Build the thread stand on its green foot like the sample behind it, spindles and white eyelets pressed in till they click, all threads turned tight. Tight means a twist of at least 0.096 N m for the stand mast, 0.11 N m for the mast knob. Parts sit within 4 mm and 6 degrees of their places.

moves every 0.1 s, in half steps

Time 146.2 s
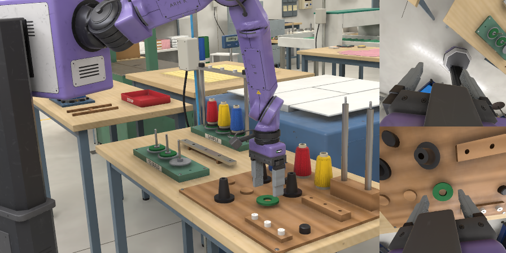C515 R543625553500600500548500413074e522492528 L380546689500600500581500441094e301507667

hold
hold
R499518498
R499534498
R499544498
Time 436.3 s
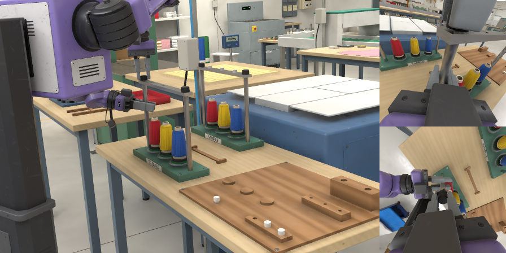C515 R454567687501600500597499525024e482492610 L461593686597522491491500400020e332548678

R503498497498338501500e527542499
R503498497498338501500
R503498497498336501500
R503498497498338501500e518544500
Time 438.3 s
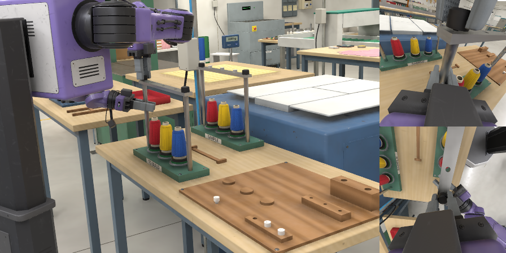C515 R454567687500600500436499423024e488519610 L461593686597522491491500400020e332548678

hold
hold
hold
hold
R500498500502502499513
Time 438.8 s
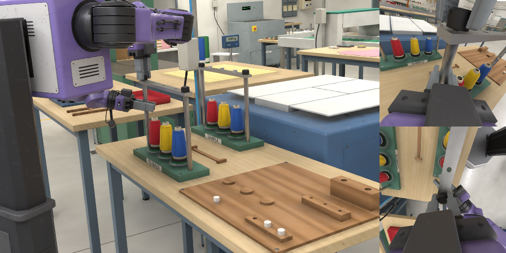C515 R454567687500600500438499422024e488519610 L461593686597522491491500400020e332548678

hold
R500498500
hold
R500500500500524500500
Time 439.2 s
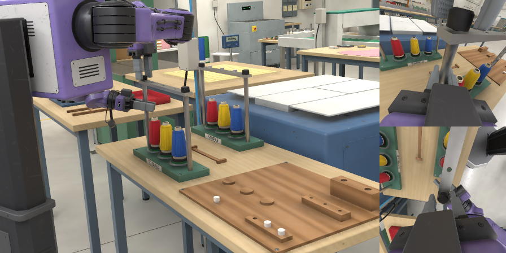C515 R454566687500600500437500422037e488518610 L461593686597522491491500400020e332548678

R500500500498568501500e502488499
R500500500498610501500
R500500500500640500500e501476502
R500500500500652500500
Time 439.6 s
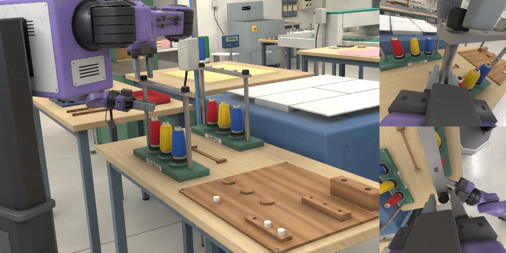C515 R454566687500600500407500463037e488516610 L461593686597522491491500400020e332548678

R500500500500658500500
R500500500500660500500e502464499
R500500500500660500500
R500500500500660500500e499466498
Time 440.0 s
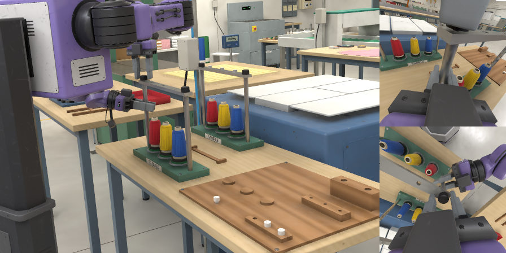C515 R454567687500600500409500542037e489511610 L461593686597522491491500400020e332548678

R500500500500660500500
R500500500500660500500e494464499
R500500500500660500500
R501500502500660500500e490464500
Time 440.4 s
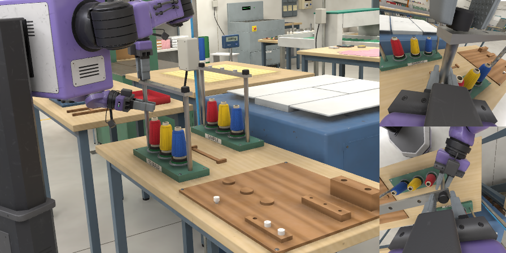C515 R454567686500600500468500595037e488505610 L461593686597522491491500400020e332548678

R501500502500660500500
R500500500500660500500
R500500500500660500500e484460500
R502500499500660500500
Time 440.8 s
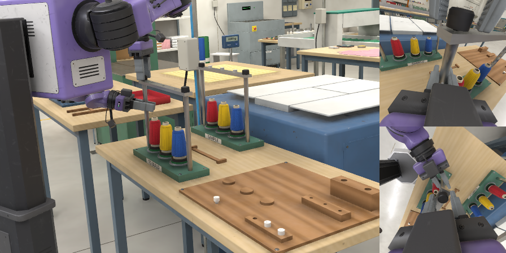C515 R454567687500600500547499588037e486499610 L461593686597522491491500400020e332548678

R500500500500660500500e483466501
R500500500500660500500
R500500500500660500500
R502500499500660500500e474462500
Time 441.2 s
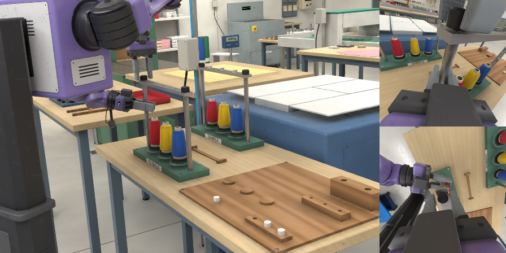C515 R454567686501600500596499527037e483493610 L461593686597522491491500400020e332548678

R500498500500660500500
R503498500500660500500e473468499
R501500502500660500500
R501500502500660500500
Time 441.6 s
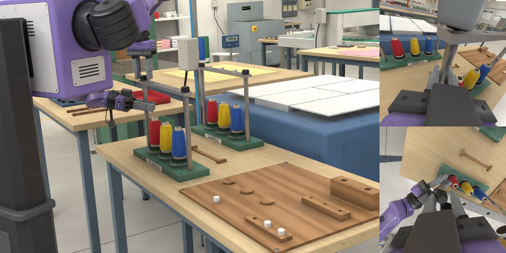C515 R454567686500600500586500448037e479488610 L461593686597522491491500400020e332548678

R500500500500660500500e466470499
R500500500500660500500
R500500500500660500500
R502500499500636500500
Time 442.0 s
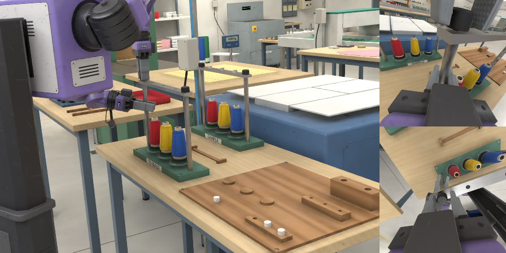C515 R454567686500600500522500402037e473484610 L461593686597522491491500400020e332548678

R501500502500594500500
hold
hold
R500498500500506500463
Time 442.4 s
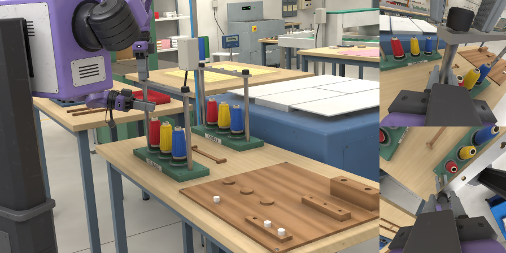C515 R454567687500600500491500400037e470482610 L461593686597522491491500400020e332548678

hold
hold
hold
R499500498500474500500e513506500
R499500498500432500500
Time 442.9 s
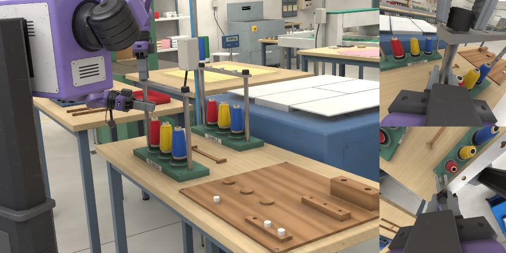C515 R454567687500600500492500400024e470482610 L461593686597522491491500400020e331548678

R499500498500388500500
R499500498500360500500e540526498
R499498498501346502500
R500498497501340502500
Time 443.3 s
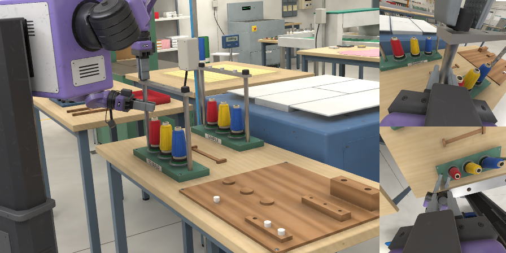C515 R454567687500600500549500413024e475485610 L461593686597522491491500400020e331548678

R500498497500338503500
R500498497498336501500e537536498
R500498497498336501500
R500498497498336501500
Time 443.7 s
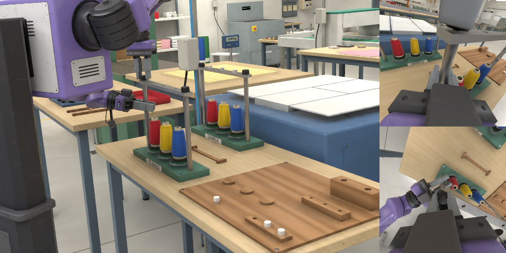C515 R454567687501600500597499475024e480489610 L461593686597522491491500400020e332548678

R502498496498338501500e533542499
R502498496498338501500
R502498496498338501500
R502498496498338501500e526542497
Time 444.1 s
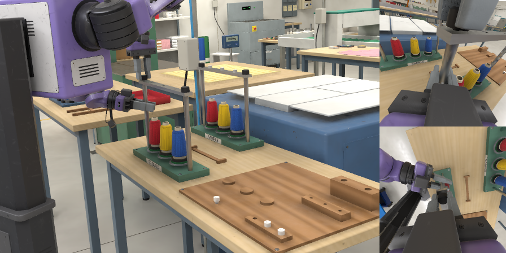C515 R454567687500600500584499554024e484495610 L461593686597522491491500400020e332548678

R503498497498338501500
R505498496498338501500
R505498496498338501500e517542499
R506498498500336500500
